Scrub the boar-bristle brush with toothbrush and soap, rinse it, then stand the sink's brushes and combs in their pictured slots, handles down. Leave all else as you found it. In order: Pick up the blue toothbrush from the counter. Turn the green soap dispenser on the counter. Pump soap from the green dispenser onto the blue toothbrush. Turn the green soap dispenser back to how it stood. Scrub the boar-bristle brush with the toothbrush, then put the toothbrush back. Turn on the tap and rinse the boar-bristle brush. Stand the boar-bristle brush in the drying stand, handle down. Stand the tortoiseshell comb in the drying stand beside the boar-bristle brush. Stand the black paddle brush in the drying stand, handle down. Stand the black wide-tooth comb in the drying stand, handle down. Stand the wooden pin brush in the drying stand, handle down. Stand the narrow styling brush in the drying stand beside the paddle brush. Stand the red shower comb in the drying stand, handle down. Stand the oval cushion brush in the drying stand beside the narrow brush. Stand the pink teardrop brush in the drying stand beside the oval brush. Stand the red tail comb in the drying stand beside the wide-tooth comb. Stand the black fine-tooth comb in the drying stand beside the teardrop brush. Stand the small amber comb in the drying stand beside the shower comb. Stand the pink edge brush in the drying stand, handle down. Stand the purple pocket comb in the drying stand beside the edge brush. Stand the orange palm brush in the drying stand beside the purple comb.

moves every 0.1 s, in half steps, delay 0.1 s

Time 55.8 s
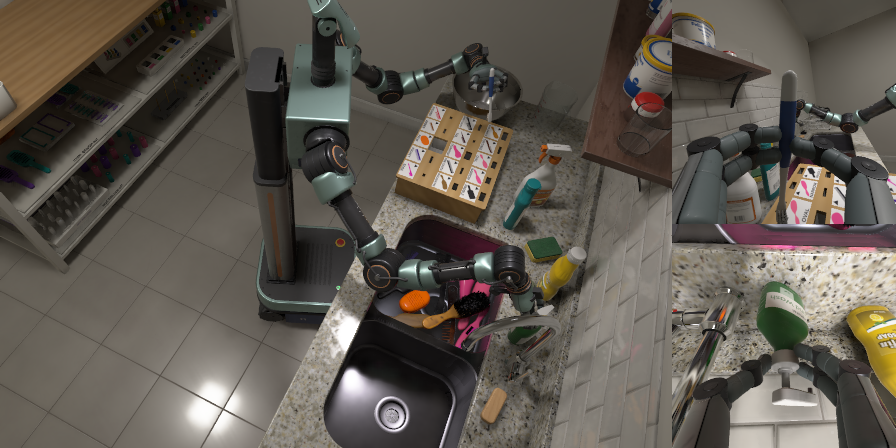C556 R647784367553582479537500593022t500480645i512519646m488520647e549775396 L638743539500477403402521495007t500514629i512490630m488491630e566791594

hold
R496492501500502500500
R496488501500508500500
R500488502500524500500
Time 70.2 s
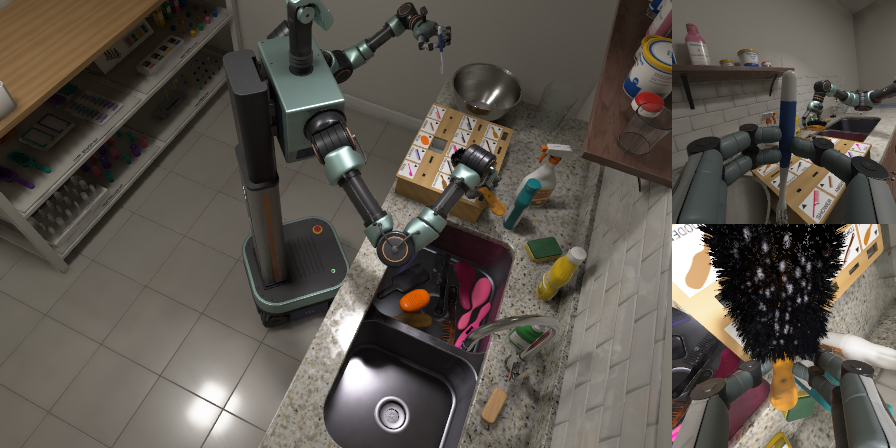C556 R630779472541586531573449546021t500480645i512520646m488515647e555766406 L606743593538484409412524459007t500514629i512490630m488491630e519790620

R470484623515464459500
R469486607516470463500
R473488584515476471500
R482492548509486484500
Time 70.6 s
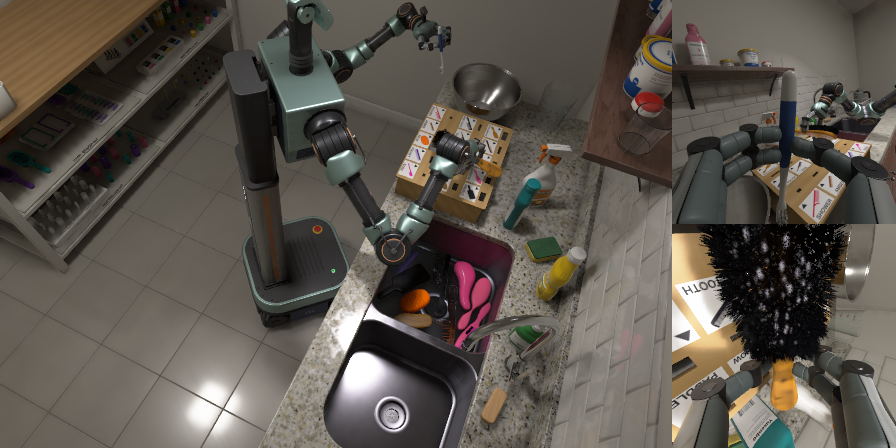C556 R626776498554567550540427555021t500480645i512520646m488515647e555785419 L606744593538484409412523459007t500514629i512490630m488491630e519790620

R493496518505494493500
hold
hold
hold
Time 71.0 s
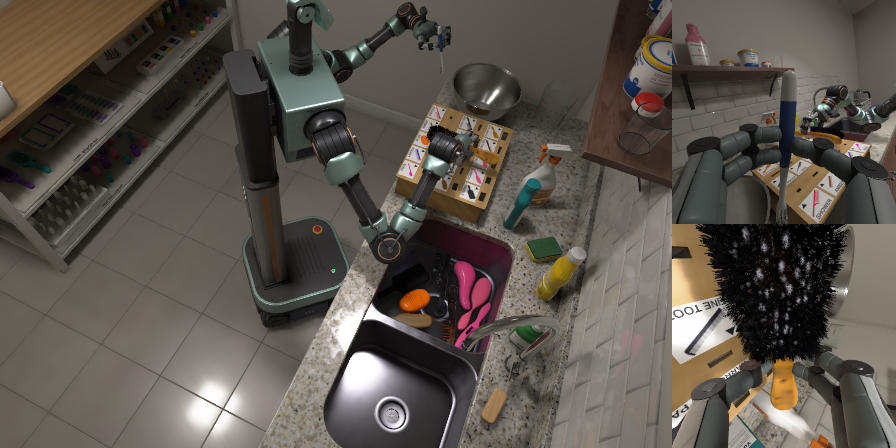C556 R624775505556561556531422554021t500480645i512520646m488515647e553790424 L606743593538484409412524459007t500514629i512490630m488491630e519790620

hold
hold
R498500498
hold
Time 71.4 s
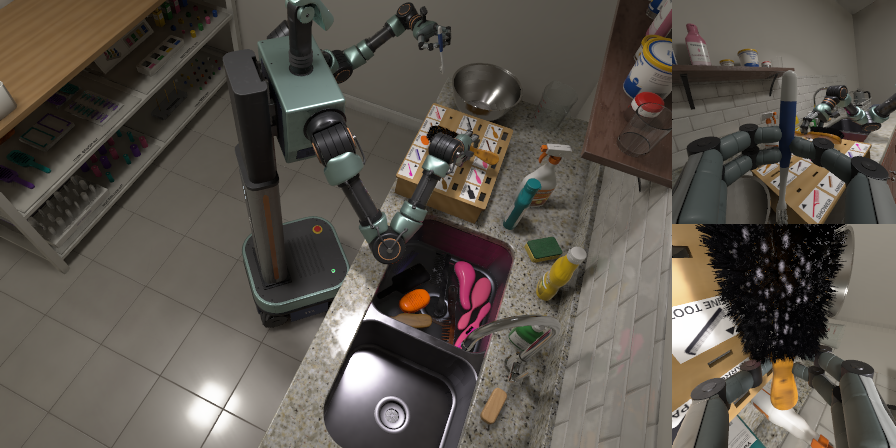C556 R624775505556561556531422554021t500480645i512520646m488515647e553790424 L606743593538484409412523459007t500514629i512490630m488491630e519790620

hold
hold
B500499499
B497495496
B494488490
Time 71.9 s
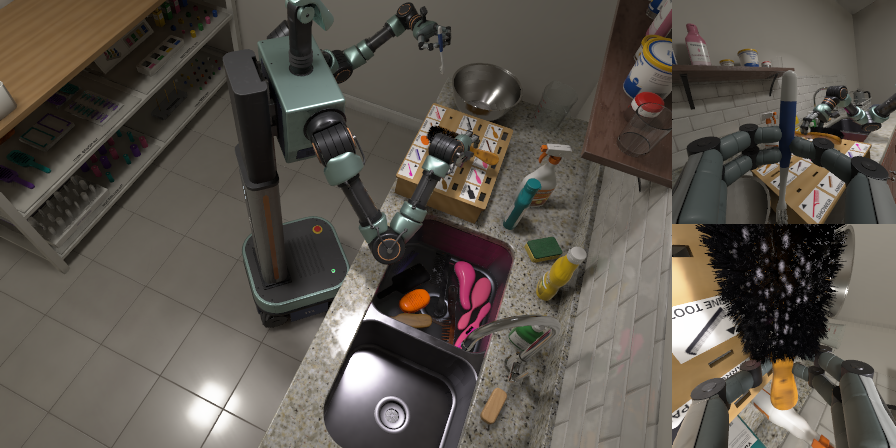C556 R624775504556561556531422554021t500480645i512520646m488515647e553790423 L606743593538484409412523459007t500514629i512490630m488491630e519790620

B489479484
B486472478
B481465472
B478459466
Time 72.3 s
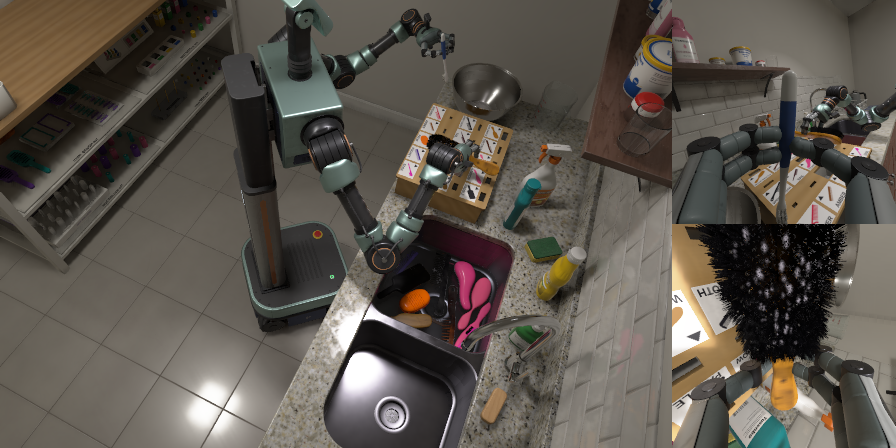C556 R622775491558561554533422553021t500480645i512520646m488515647e548790412 L608744580534484407410523463007t500514629i512490630m488491630e522790610

B475453462
B472448458
B469445455
Rt500528487m500473486 B467441451
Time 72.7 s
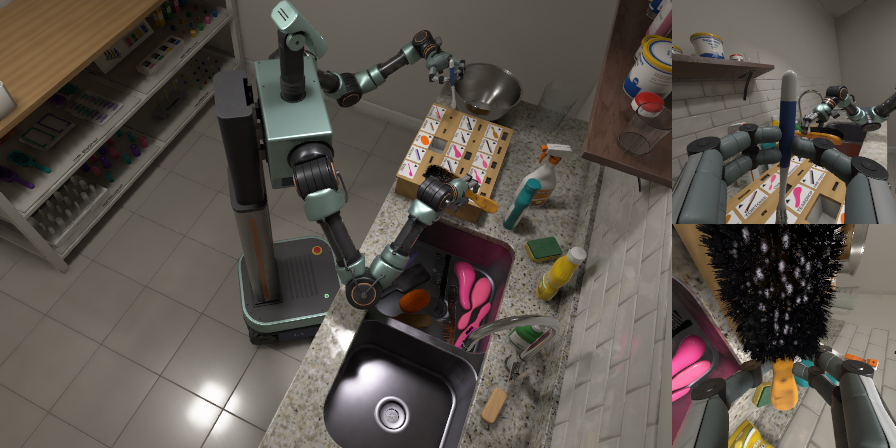C556 R615775455563561548538422549021t500480645i512520646m488515647e532790385 L610744545524484404407523473007t500514629i512490630m488491630e527790584

B466438449
B465436448
B464435447
B463434445
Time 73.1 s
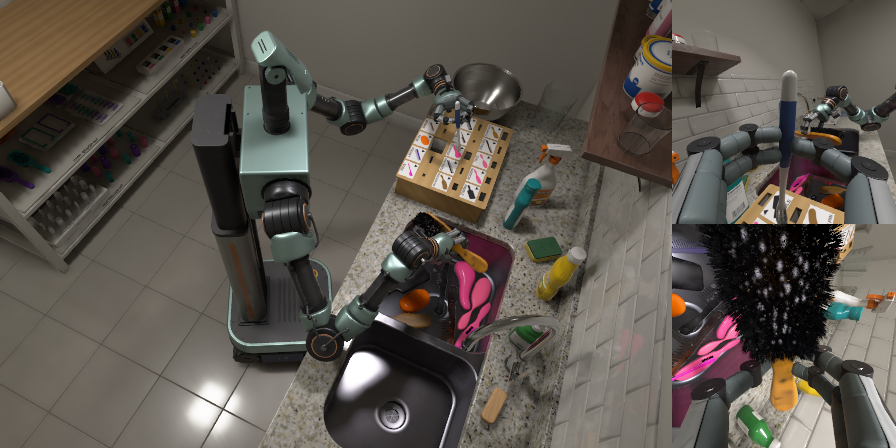C556 R598775407570561538545422543021t500479645i512520646m488515646e507790350 L606743497510484402404524487007t500514629i512490630m488491630e530790548

B464436447
B463436447
B466440450
B468443452
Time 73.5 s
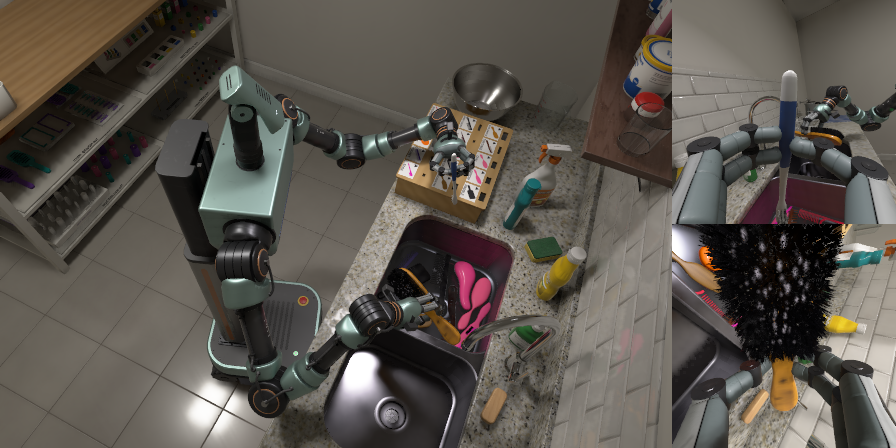C556 R573775359575561527551422535021t500479645i512520646m488515646e474790317 L595743447495485401403524502007t500514629i512490630m488491630e528790509

B471446455
B473451460
B477457465
B480462469
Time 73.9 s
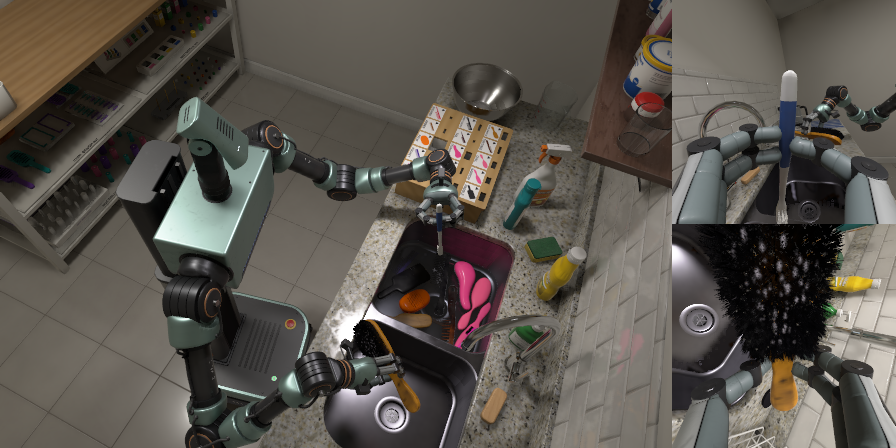C556 R547775323578561517555421528021t500479645i512520646m488515646e443790295 L579743407482485403404524514007t500514629i512490630m488491630e521790478

B484469475
B488476481
B491484486
B495491492
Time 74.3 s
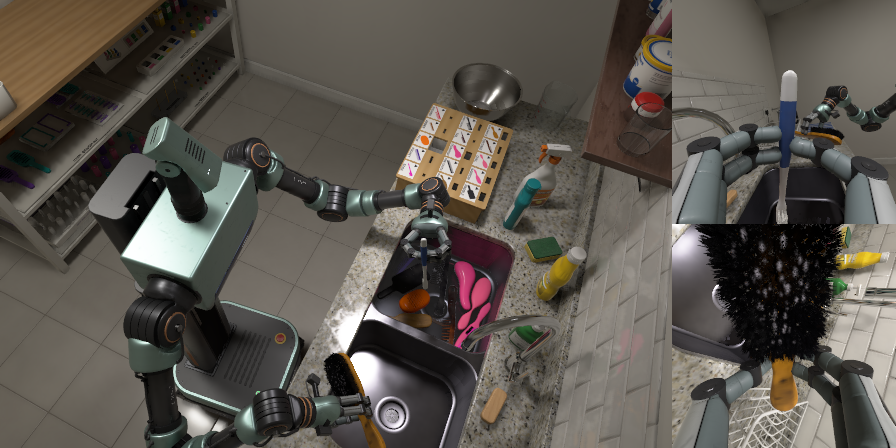C556 R529775303579561511557421524021t500479645i512520646m488515646e424790283 L568743384475485404405524521007t500514629i512490630m488491630e515790459

hold
hold
hold
hold
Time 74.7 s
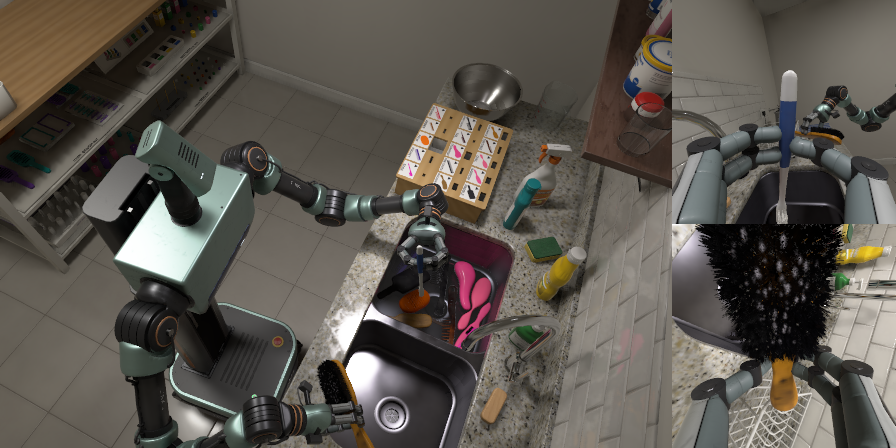C556 R526775301579561510557422523021t500479645i512520646m488515646e420790281 L566743381473484405405524523007t500514629i512490630m488491630e514790456

hold
hold
hold
hold
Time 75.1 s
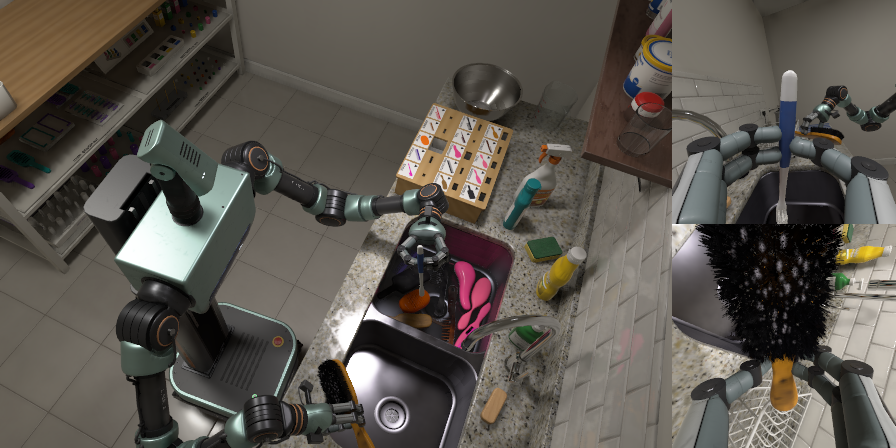C556 R526775301579561510558422523021t500479645i512520646m488515646e420790281 L566743381473484405405524523007t500514629i512490630m488491630e514790456

R517504517504492497500 L499508484496500503500
R537512534507482495500 L497520462495500505500
R562522550511474492500 L499532437491502508500
R578528561510468490500 L499538425489500508500
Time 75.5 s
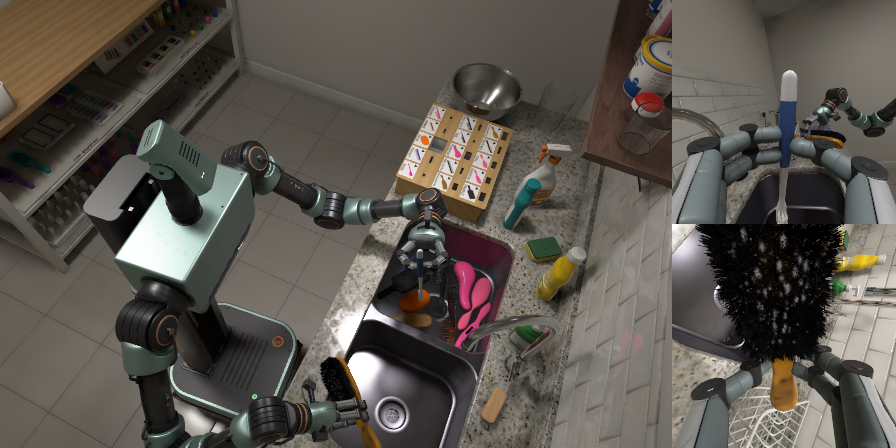C556 R529776304579559516555420525021t500479645i512520646m488515646e425795287 L566745377473482405405522522007t500514629i512490630m488491630e513792453

R590532569513462492500 L497536429489500508500
R589532565513458492500 L497526450493500507500
R589532563515458491500 L495512474
R588534561515460491500
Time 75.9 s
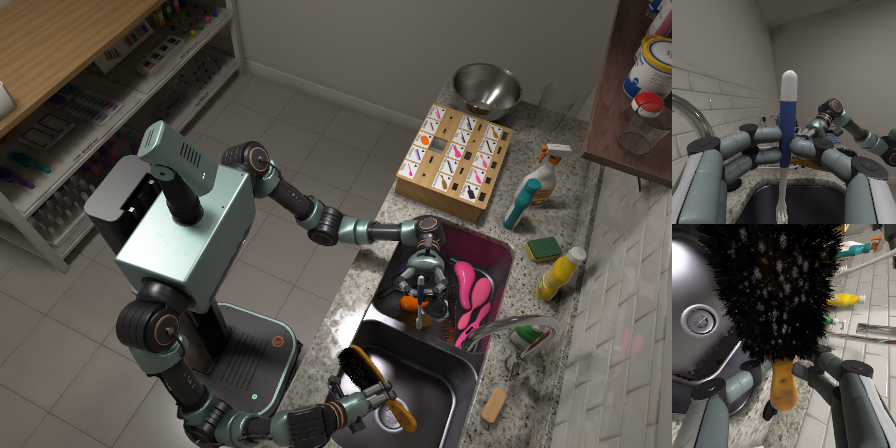C556 R547783317575552541542415530021t500479645i512520646m488515646e444803307 L566752364474474407404518522007t500514629i512490630m488491630e509794441

R587534563513464492500
R588534569510466490500 L498498502
R584534572506470491500
R582532572504474491500
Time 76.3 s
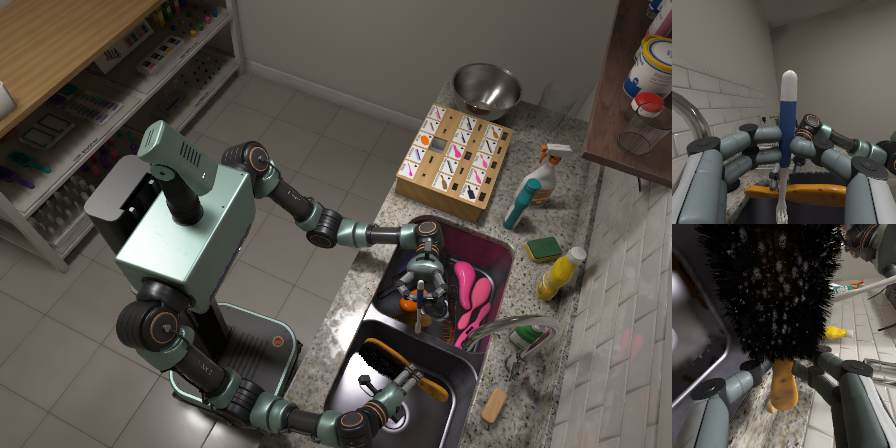C556 R566790330564542565528409532021t500479645i512520646m488515646e461799318 L566753363475474407404518521007t500514629i512490630m488491630e509795440

R581528575503476491500
R575522576501480494500
R560512564499486496500
R541502547498492498500
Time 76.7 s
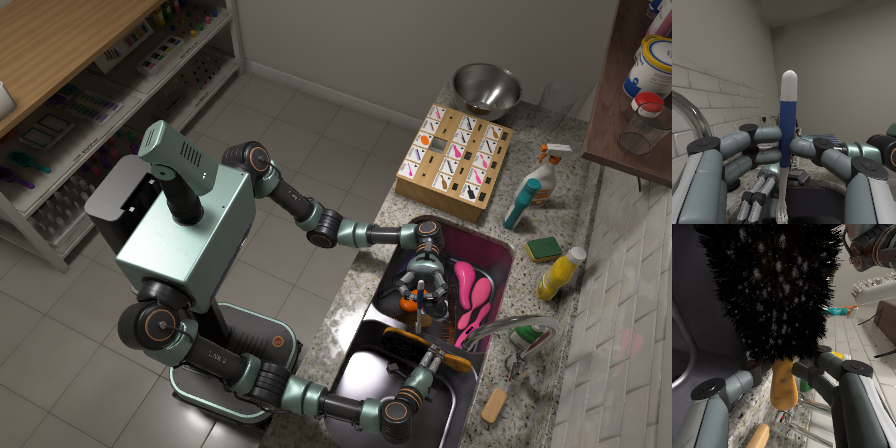C556 R583796346553537576517407533021t500479645i512520646m488515646e476787325 L566753363475474407404518521007t500514629i512490630m488491630e509795440

R520498523
R505496505
hold
hold
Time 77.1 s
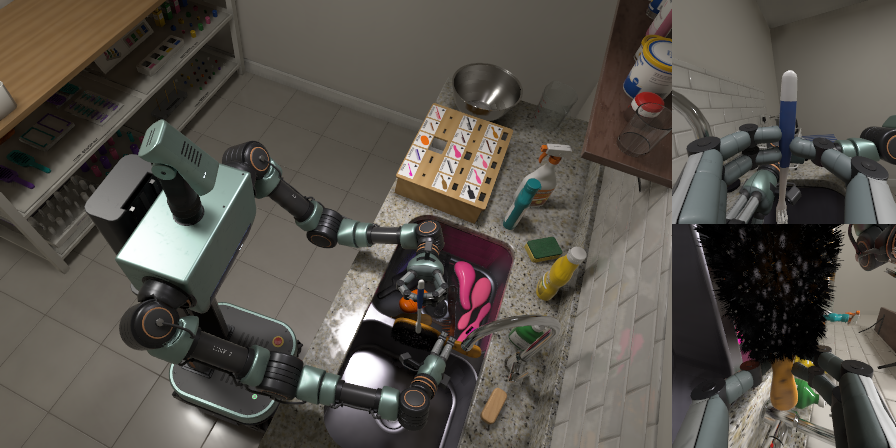C556 R589797353550537578515407535021t500479645i512520646m488515646e482780327 L566753363474474407404518521007t500514629i512490630m488491630e509795440

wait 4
R496496499
hold
R496498499
hold
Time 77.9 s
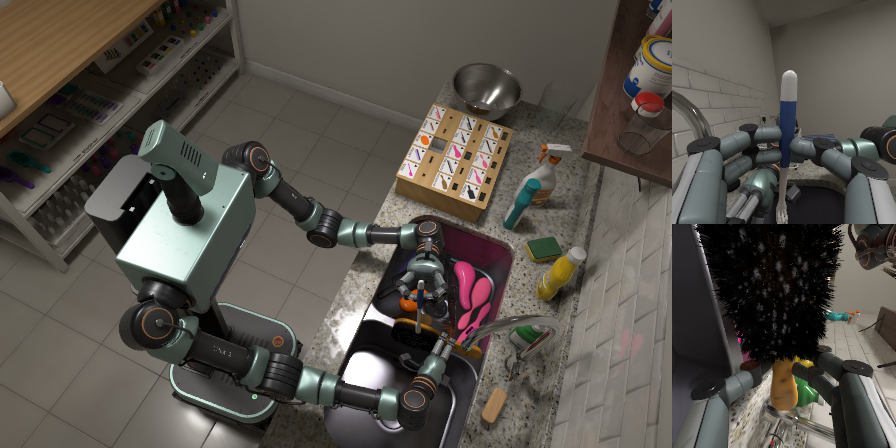C556 R589797352550537578515407535021t500479645i512520646m488515646e482780327 L566753363474474407404518521007t500514629i512490630m488491630e509795440

L481510497498498498500
L454530494497498496500
L440544497497498496500
L446540504
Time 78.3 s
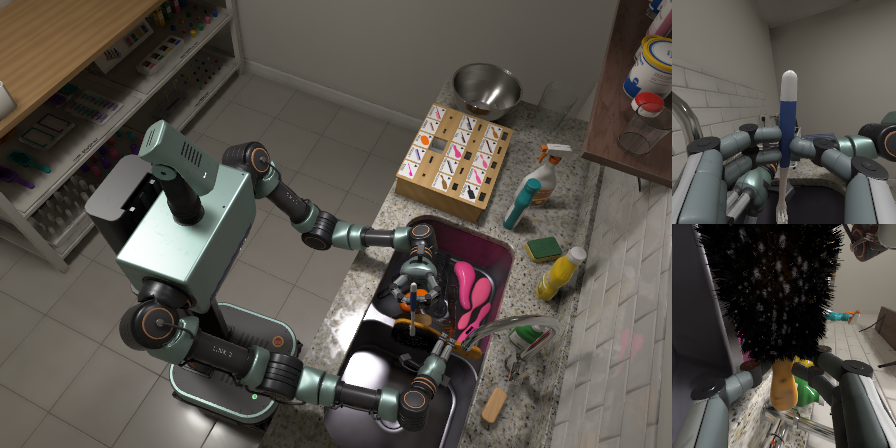C556 R589797352550537578515407535021t500479645i512520646m488515646e482780327 L560757362475473407404519520007t500514629i512490630m488491630e505798440

R496496501 L463530511
L479516516
L512508510
L559504491
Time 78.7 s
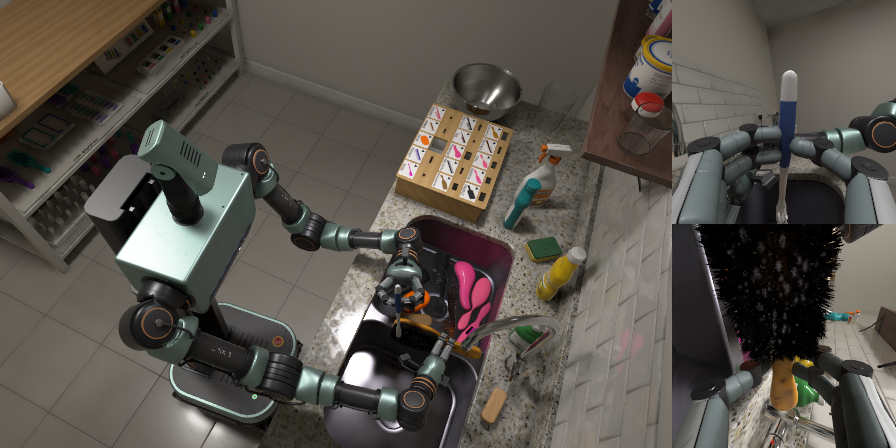C556 R589797352550537578515407535021t500479645i512520646m488515646e482780327 L554763364475473407404520520007t500514629i512490630m488491630e497804443

L593502477
L596502470
L579504473
L513506492
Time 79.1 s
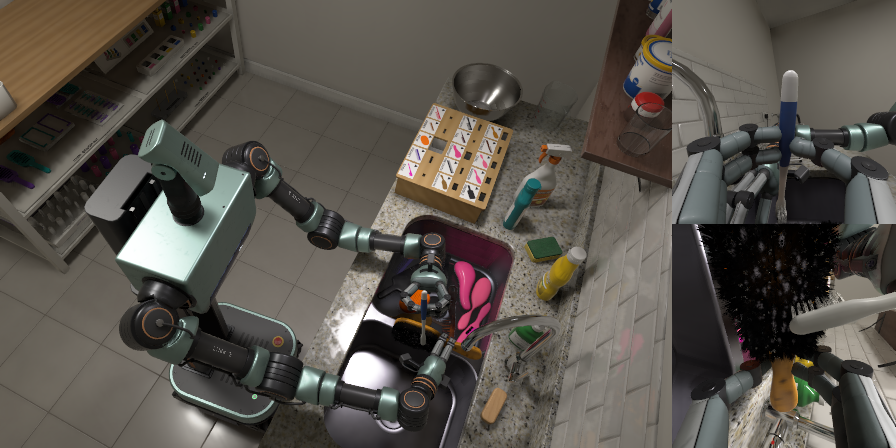C556 R589797352551537578515407535021t500479645i512520646m488515646e482780327 L572764360475472407404520520007t500514629i512490630m488491631e509794439

L441508513
L397506527
L388498533
L440502517
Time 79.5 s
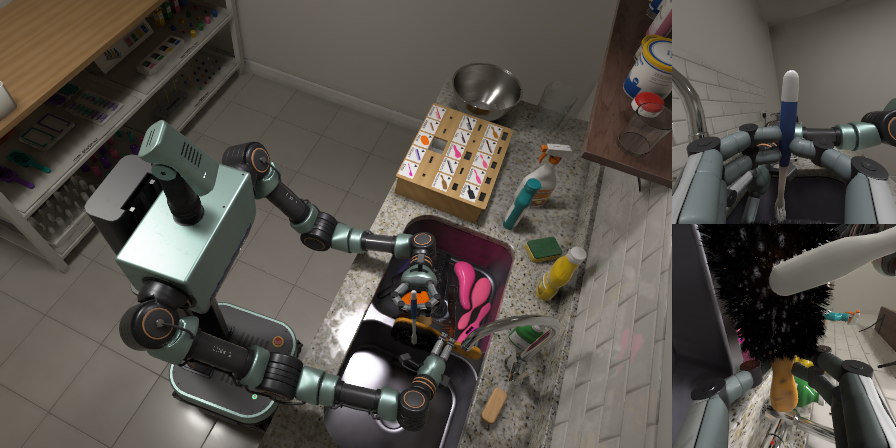C556 R589797352551537578515407535021t500479645i512520646m488515646e482780327 L561765362475473407404520520007t500514629i512490630m488491631e504798440

L528512487
L587516466
L599512464
L579504473
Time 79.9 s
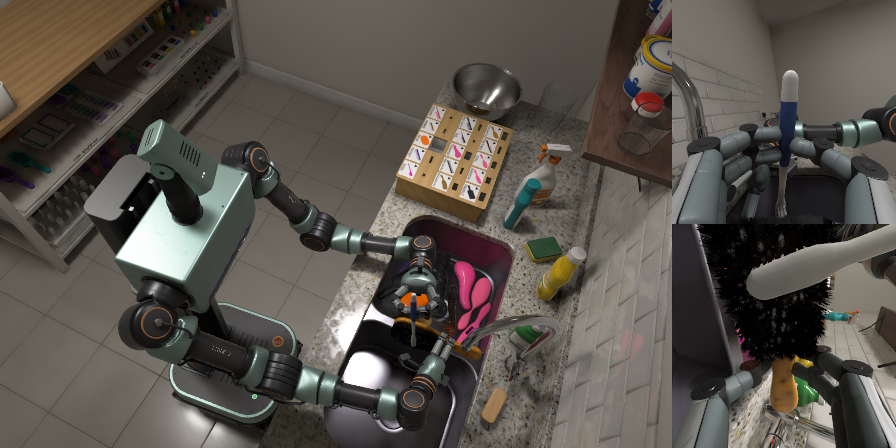C556 R589797352551537578515407535021t500479645i512520646m488515646e482780327 L567768359475472407404520520007t500514629i512490630m488491631e504798439

L509502494
L441506513
L399508527
L390498532
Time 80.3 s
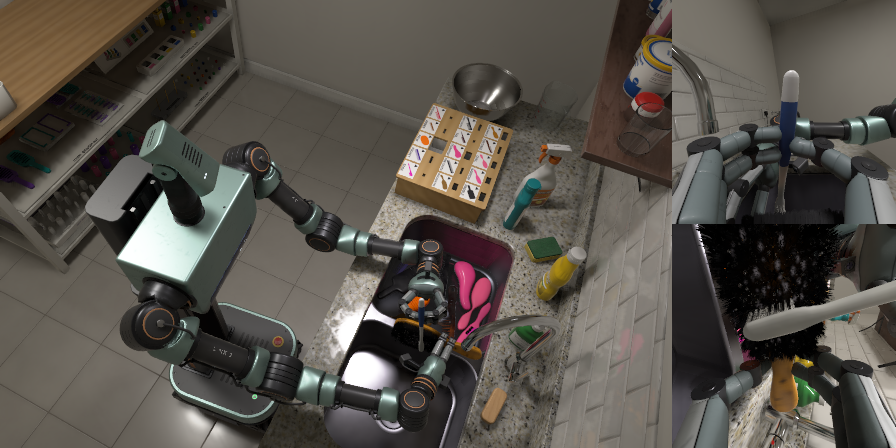C556 R589797352550537578515407535021t500479645i512520646m488515646e482780327 L569770358475473407404520520007t500514629i512490630m488490631e508795437

L436500518
L520512488
L581514467
L599508466
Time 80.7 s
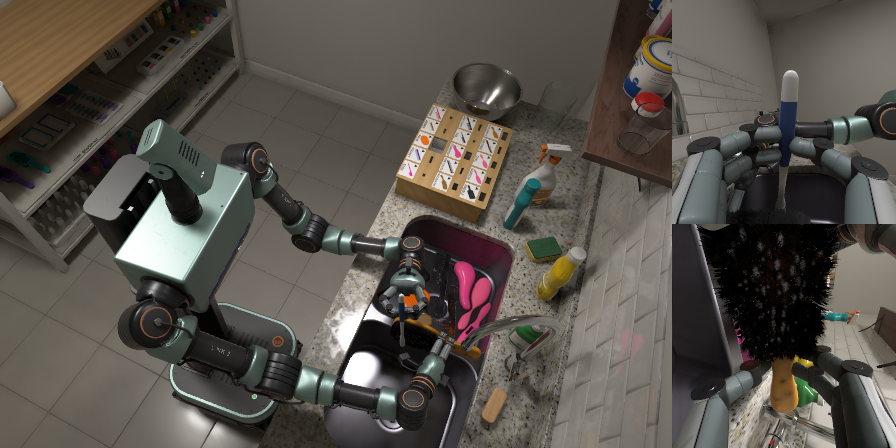C556 R589797352551537578515407535021t500479645i512520646m488515646e482780327 L557771361476473407404520519007t500514629i512490630m488491631e498803441

L585500474
L521496494
L454496515
L407498527
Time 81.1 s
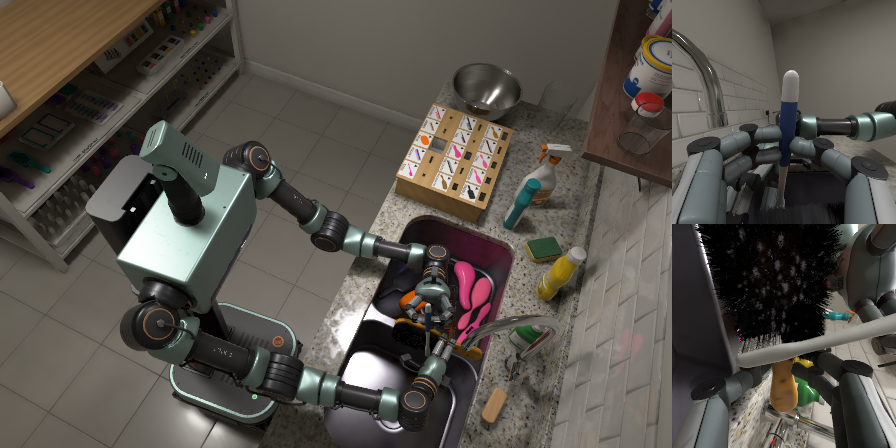C556 R590797352551537578515407535021t500479645i512520646m488515646e482780327 L572772356475473407404520520007t500514629i512490630m488490631e512791435

L394490533
L423490526
L503490504
L576490482
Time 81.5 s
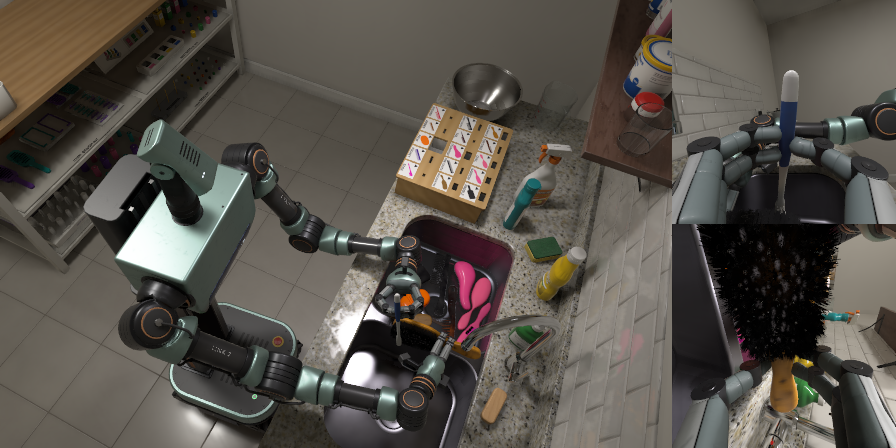C556 R589797352551537578515407535021t500479645i512520646m488515646e482780327 L555771362476473407404520519007t500514629i512490630m488491631e496804441

L599496472
L591500473
L541494489
L476486513
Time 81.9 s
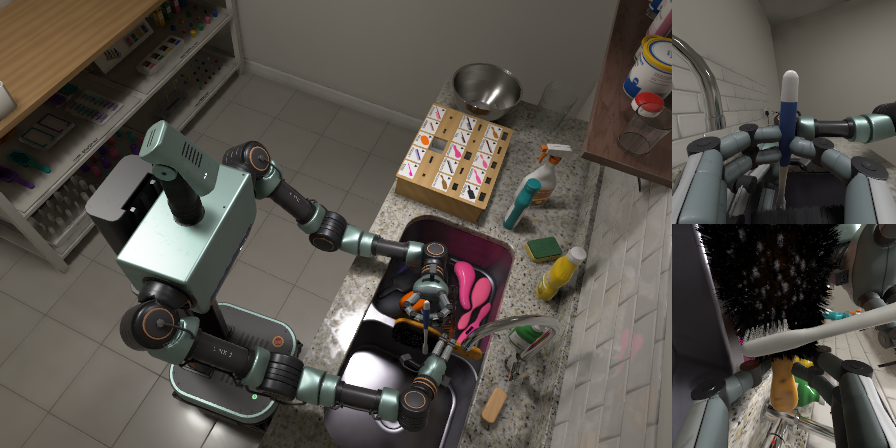C556 R590797352551537578515407535021t500479645i512520646m488515646e482780327 L574770356475472407404520520007t500514629i512490630m488491631e511792436

L428484529
L403484536
L398488533
L460490515
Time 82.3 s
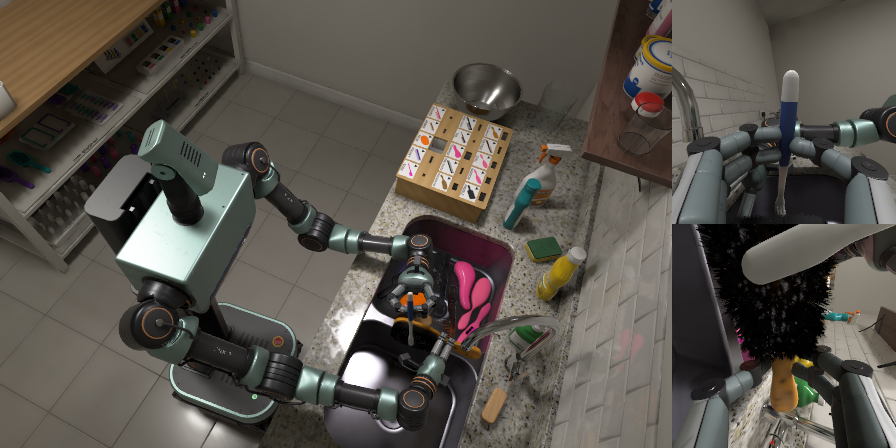C556 R589797352551537578515407535021t500479645i512520646m488515646e482780327 L559768362475473407404520520007t500514629i512490630m488490631e502800440

L547486491
L597490476
L601498472
L569498479
